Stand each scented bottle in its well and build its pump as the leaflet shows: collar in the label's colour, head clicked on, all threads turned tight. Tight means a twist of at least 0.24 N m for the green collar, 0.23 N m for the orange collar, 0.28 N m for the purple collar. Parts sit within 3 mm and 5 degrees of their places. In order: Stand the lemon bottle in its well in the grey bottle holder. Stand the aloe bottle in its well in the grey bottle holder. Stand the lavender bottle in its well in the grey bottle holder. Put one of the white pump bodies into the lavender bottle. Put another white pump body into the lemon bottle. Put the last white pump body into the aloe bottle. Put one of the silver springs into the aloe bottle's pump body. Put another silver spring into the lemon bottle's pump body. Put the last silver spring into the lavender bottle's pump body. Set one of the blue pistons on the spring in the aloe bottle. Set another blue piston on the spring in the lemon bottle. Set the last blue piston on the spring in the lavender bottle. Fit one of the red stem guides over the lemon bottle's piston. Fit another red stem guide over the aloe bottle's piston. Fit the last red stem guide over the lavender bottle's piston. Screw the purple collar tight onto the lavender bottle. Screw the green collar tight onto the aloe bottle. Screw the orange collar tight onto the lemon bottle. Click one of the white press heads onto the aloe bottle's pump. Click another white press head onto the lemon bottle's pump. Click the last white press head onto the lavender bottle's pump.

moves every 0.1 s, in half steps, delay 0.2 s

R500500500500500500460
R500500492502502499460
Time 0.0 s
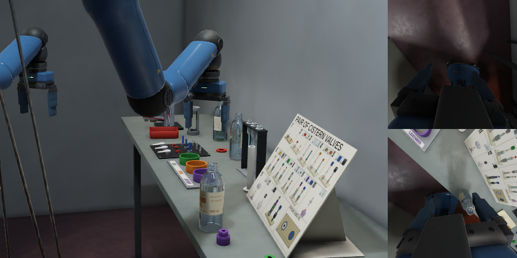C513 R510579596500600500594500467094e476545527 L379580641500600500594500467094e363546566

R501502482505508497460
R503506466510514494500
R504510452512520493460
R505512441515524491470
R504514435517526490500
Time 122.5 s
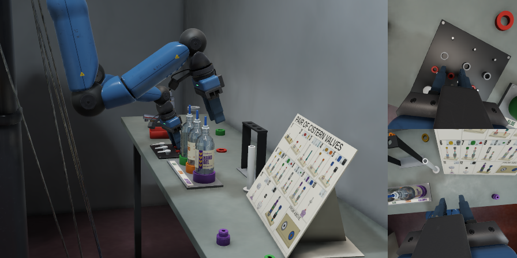C513 R518575606532594511532500405032e430558589 L485637762530594517550499414032e408556706

hold
hold
L500496498
L503482497500500500494
L506464491
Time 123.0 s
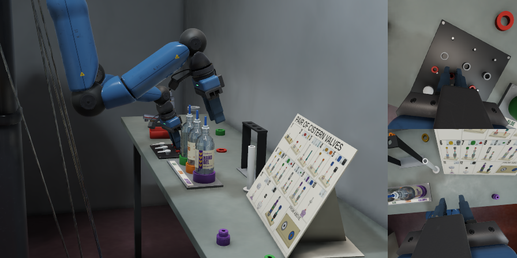C513 R518575606532594511532500405032e430558589 L485637762530594517551499414016e408556706

L518446478500502500500
L532436463500504500500
L546434450500506500500
L555438440500508500500
L558442432500508500500
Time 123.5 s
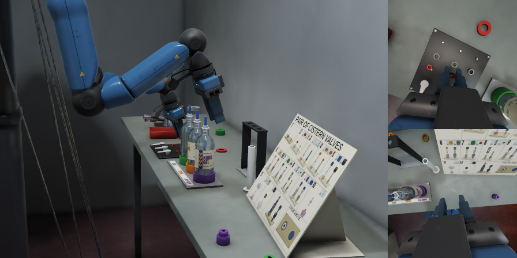C513 R518575606532594511532500405032e430558589 L492622754530594516548500412016e407557703

L557444430500508500500
L554444427500508500500
L546444423498508500500
L537442419498508500500
L529442417500508500500
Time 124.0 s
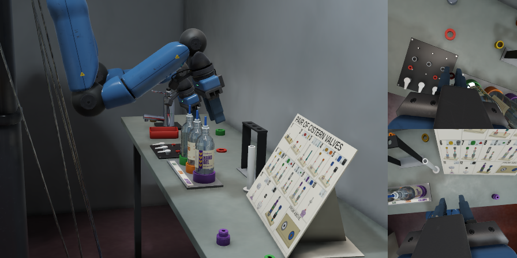C513 R518576606532594511532500405032e430558589 L507607734531594514541500409016e413556700

L518442414500508500500
L508442413498508500500
L497444413498508500500
L492444411500508502500
L486446410500508502500
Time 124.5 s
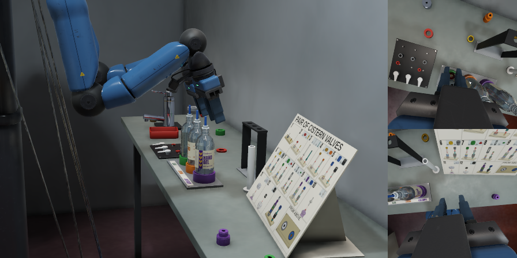C513 R518576606532594511532500405032e430558589 L511590711533594512535500406016e415556694

L485448412500508500500
L485460420500508500500
L486474433498508500500
L490488452
L495498472500504502500
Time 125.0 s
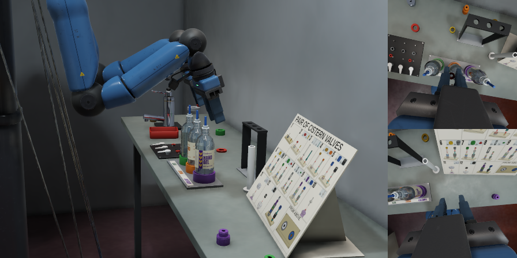C513 R518575606532594511532500405032e430558589 L507578688533594509528500404016e415556689

L497500487
hold
hold
hold
L500500500
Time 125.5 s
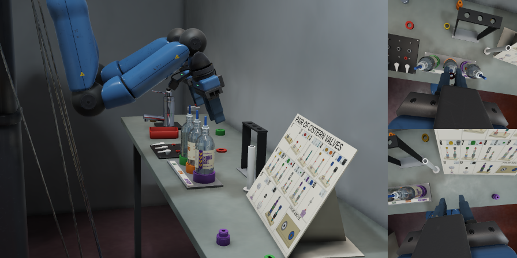C513 R518575606532594511532500405032e430558589 L506578684533594509526500403016e415556688

hold
hold
L502512500
L502522500500500498500
L500522500
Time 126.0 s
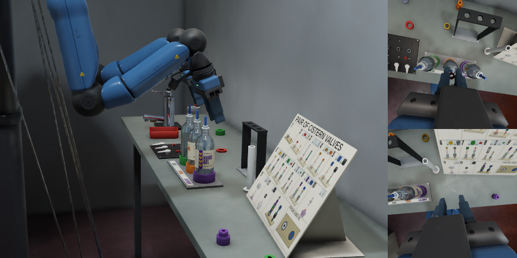C513 R518575606532594511532500405032e430558589 L506579684533594509526500403016e414556688

L500516500
L498508500
hold
hold
hold
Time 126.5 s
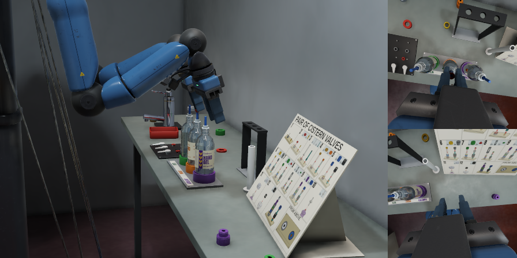C513 R518575606532594511532500405032e430558589 L506583684534594509526500403016e412556688

L500518500
L500536500
L500536500
L500524500
L498512500
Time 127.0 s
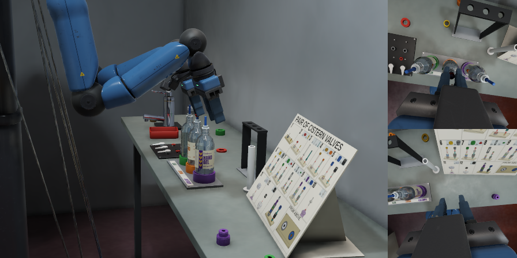C513 R518575606532594511532500405032e430559589 L506589684533594509526500403016e411557688

L500502500500500500514
L500500500
hold
hold
L500496500
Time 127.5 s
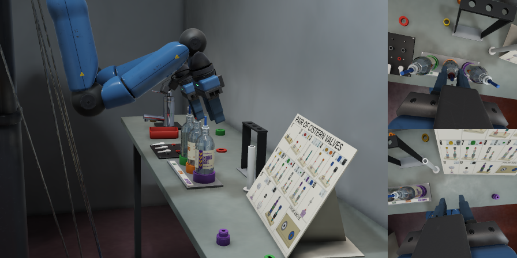C513 R518575606532594511532500405032e430559589 L506590684533594509526500403030e410557688

L500480500
L500460500
L500434506500498500500
L500418515500496500503
L503428536500494500500
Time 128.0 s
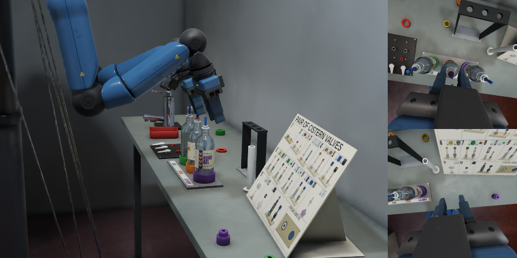C513 R518575606532594511532500405032e430559589 L506582685534594509526500404030e413556688

L508450558500492500500
L511486577500492502500
L512520590500492502500
L511542594500492500500
L508554591500492498500
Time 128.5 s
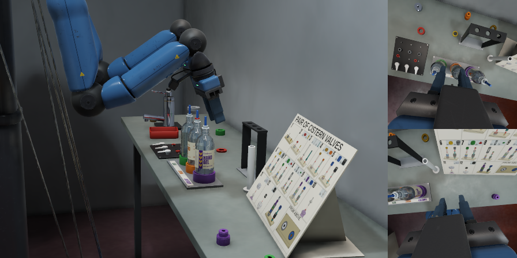C513 R518575606532594511532500405032e430559589 L509573701532594511533499406033e419554692

L505558588502494499500
L499560586502494500500
L490562586500494500500
L484562587500494500500
L476562585502494500500
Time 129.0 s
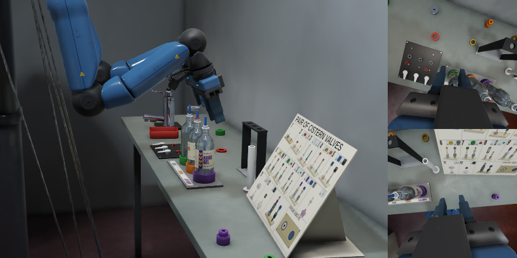C513 R518575606532594511532500405032e430558589 L509589726532594513539499408033e417555699

L469562581502494499500
L461560579500494498500
L456560577500494500500
L451558572500494500500
L445558571502494500500
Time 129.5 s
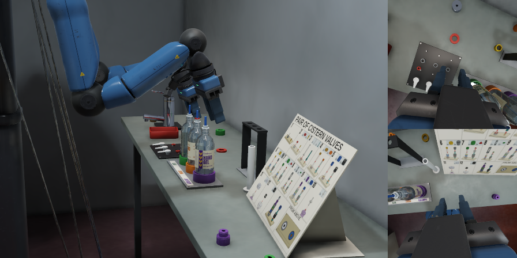C513 R518575606532594511532500405032e430558589 L501606749531594514544499410033e412556703

L443558570502494500500
L443558568500494500500
L450558559500494500500
L461554548
L473542532502496500500
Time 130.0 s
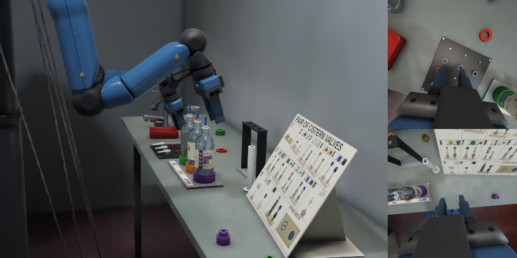C513 R518575606532594511532500405032e430558589 L486622767530594516549499413033e408556707

L485528519
L494512507
hold
hold
hold
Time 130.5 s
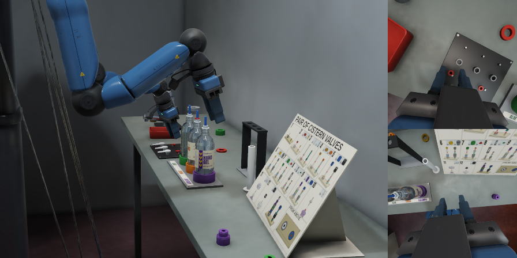C513 R518575606532594511532500405032e430558589 L482629772530594517550500413033e408556709

hold
L500518500
L500536500
L500536500
L500528500
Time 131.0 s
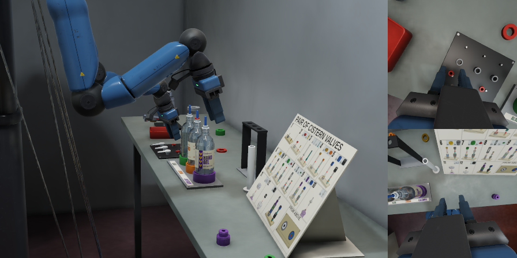C513 R518575606532594511532500405032e430559589 L482633772529594517550500413033e409555710

L500516500
hold
hold
L498500500500500500478
hold
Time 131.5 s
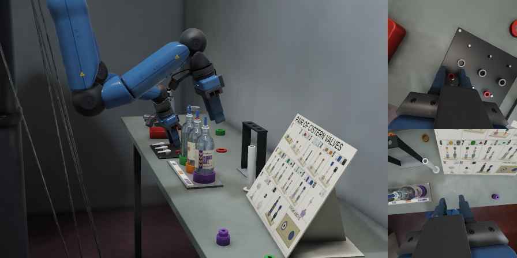C513 R518575606532594511532500405032e430558589 L482637772530594517550500413033e410555711

hold
hold
hold
hold
L500496498
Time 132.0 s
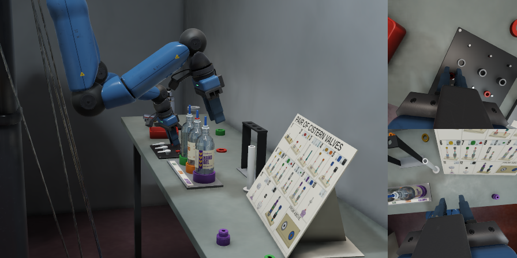C513 R518575606532594511532500405032e430558589 L482637772530594517550500413016e410555711

L501482494500500500494
L503464486
L508446469500504500500
L512436452500506500500
L518430438500506500500
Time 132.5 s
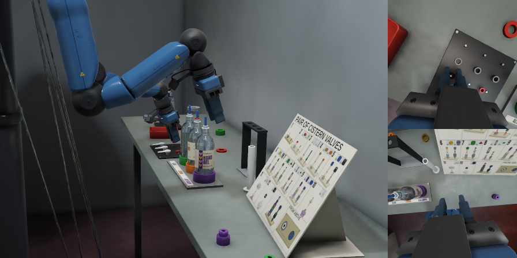C513 R518575606532594511532500405032e430558589 L483630769530594517549500413016e407556707

L520428429500508500500
L521430425498508500500
L521432425498508500500
L521430425500508500500
L521430425500510500500
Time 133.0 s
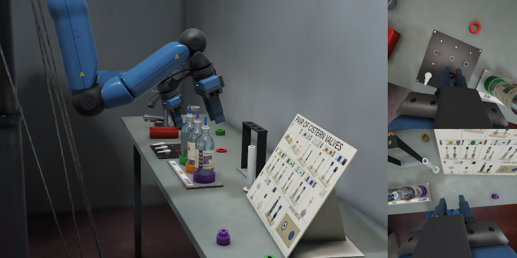C513 R518575606532594511532500405032e430558589 L488611750531594515543500410016e402558699

L521430425498510500500
L521428425498508500500
L521428425500508500500
L521430425500508500500
L523430425498508500500
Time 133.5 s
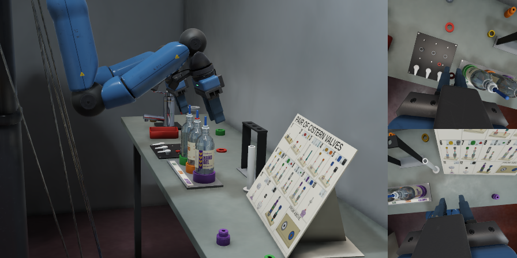C513 R518575606532594511532500405032e430558589 L493591729532594513536500407016e402558696

L523434425498510500500
L519454433500510502500
L516478444500508502500
L510498461500506500500
L505508479498504500500
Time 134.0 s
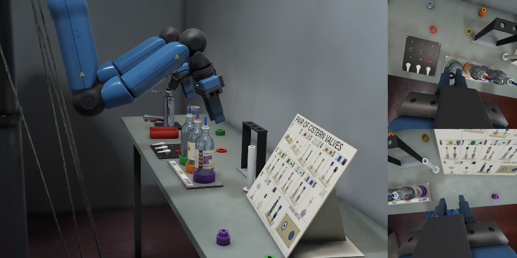C513 R518576606532594511532500405032e430559589 L498577710533594510528500404016e408557694

L502508492
hold
hold
L500500500
hold
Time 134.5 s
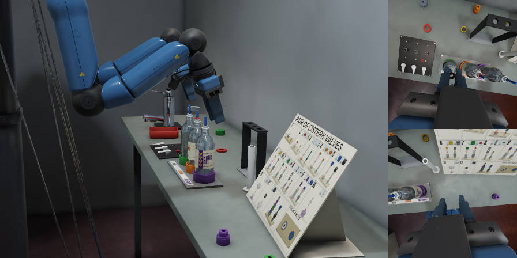C513 R518575606532594511532500405032e430558589 L499578707533594509527500404016e408557693

hold
hold
L500510500502502500500
L500520500
L500520500
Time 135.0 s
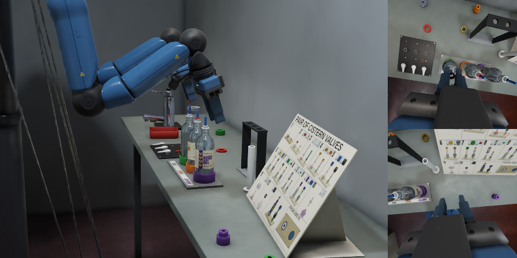C513 R518575606532594511532500405032e430558589 L499579707533594509526500403016e408557693

L500514500
hold
hold
hold
L498520500
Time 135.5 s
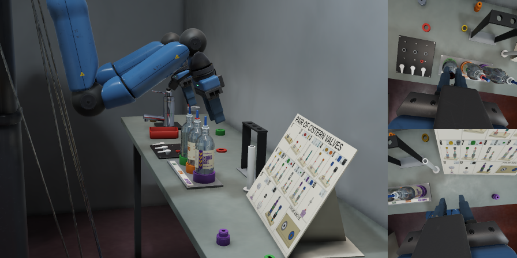C513 R518575606532594511532500405032e430558589 L499583707533594509526500403016e407558693

L498538500
L500538500
L500526500
L500514500
L500504500500500498514
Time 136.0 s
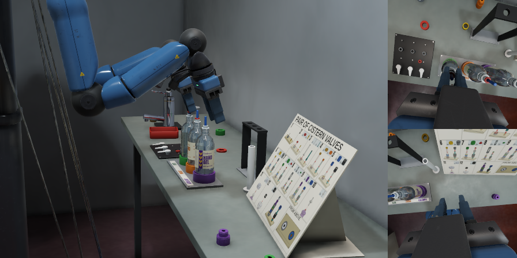C513 R518575606532594511532500405032e430558589 L499590707533594509526500403016e404558693

hold
hold
L500500500
L500496500
L500480500
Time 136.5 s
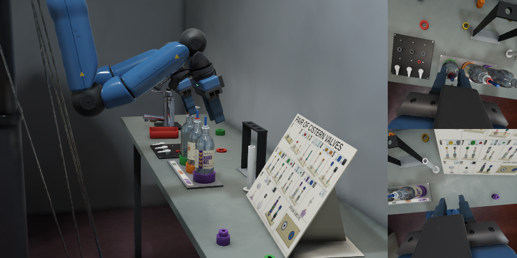C513 R518576606532594511532500405032e430559589 L499591707534594509526500403030e403558693

L500460500
L498438501
L496426507500500502503
L494440525
L489468543500500500500
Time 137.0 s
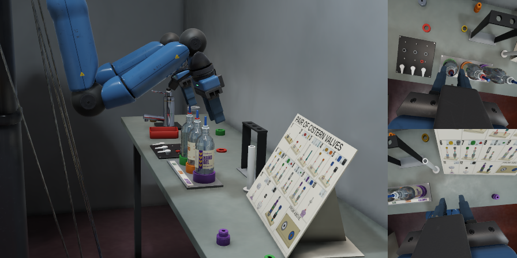C513 R518575606532594511532500405032e430558589 L499578708533594509526500403030e408557694

L484510556
L480546561
L480568561
L481578559
L483582558
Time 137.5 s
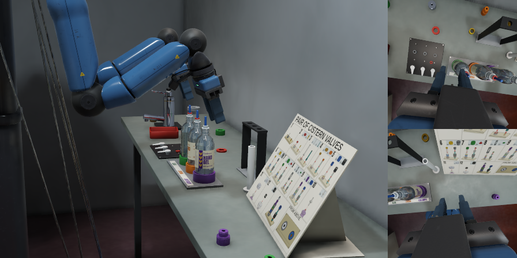C513 R518575606532594511532500405032e430559589 L495583723533594509526500403033e405558696

L484582556
L484580554
L482582553
L483584549
L487586542
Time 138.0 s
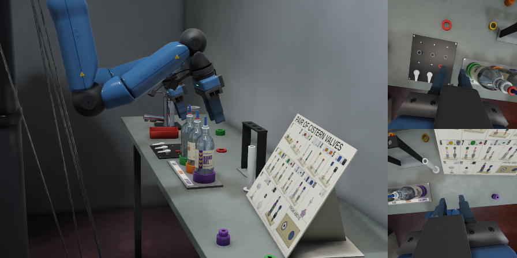C513 R518575606532594511532500405032e430558589 L490606738533594509526500403033e400559697

L490582531
L493576519
L497556512
L501534504
L500516500
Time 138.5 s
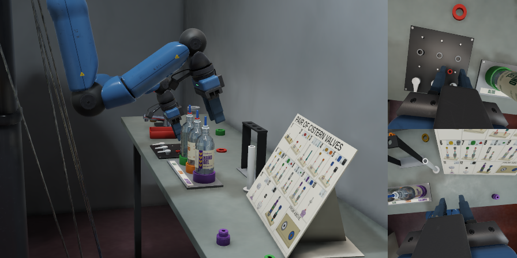C513 R518575606532594511532500405032e430559589 L488627746533594509526500403033e402558699

hold
hold
hold
hold
L498516500
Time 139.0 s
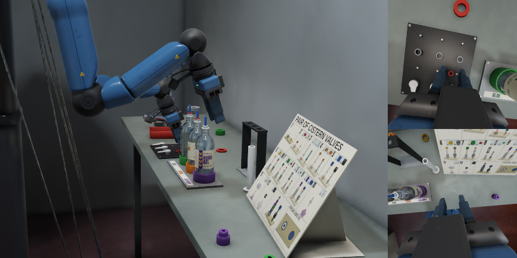C513 R518575606532594511532500405032e430558589 L488629746533594509526500403033e402558699

L496534499500500502500
L496538499
L498530500
L500516500
hold
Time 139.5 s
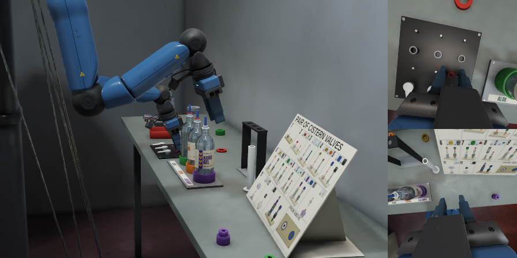C513 R518575606532594511532500405032e430559589 L487637746532594509526500403033e403558700

L500500500500500500478
hold
hold
hold
hold
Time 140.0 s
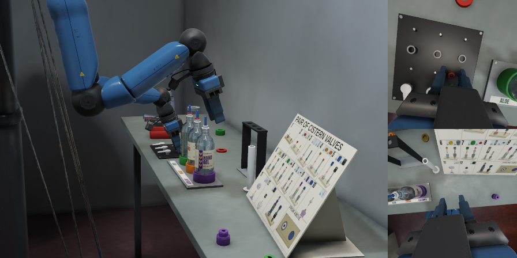C513 R518575606532594511532500405032e430558589 L487637746532594509526500403019e404558700

hold
L498496500
L495482497500500500494
L490464491
L485444478
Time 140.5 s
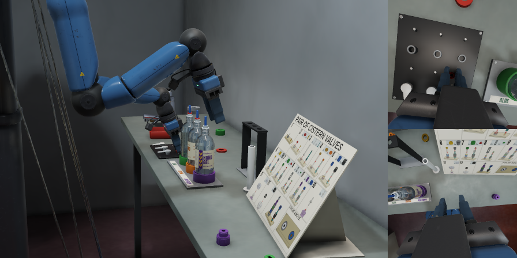C513 R518576606532594511532500405032e430559589 L487635746532594509526500403016e403558700

L481432460
L482430442
L484436426
L489444415
L493448407
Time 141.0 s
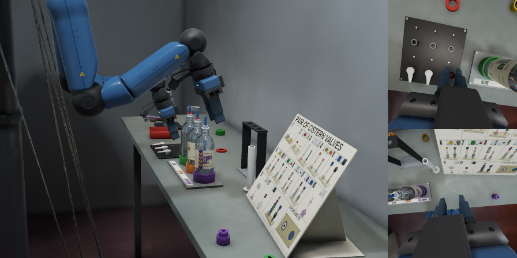C513 R518575606532594511532500405032e430558589 L482618733533594509526501403016e392559692

L497452406498500500500
L501452407
L507452407
L515452407
L525450409
